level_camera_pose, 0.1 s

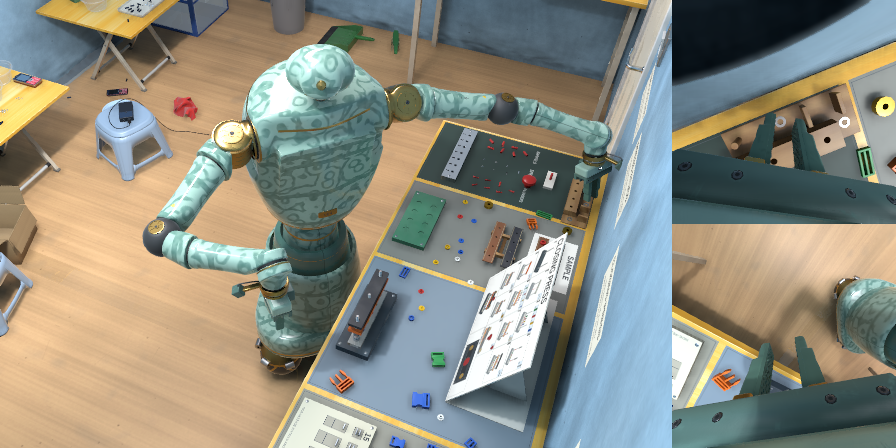R -136 1360 952, 0 100 0, -38 0 92, 27. L 799 1429 1469, 14 97 -22, -85 0 -52, 21. Base. Camera 1479, 1 73 68, 100 -1 0
R466840488500600500462500592027 L700857617514597478415500448021 B500500500

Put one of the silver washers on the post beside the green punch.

L700859617514597478414500448021
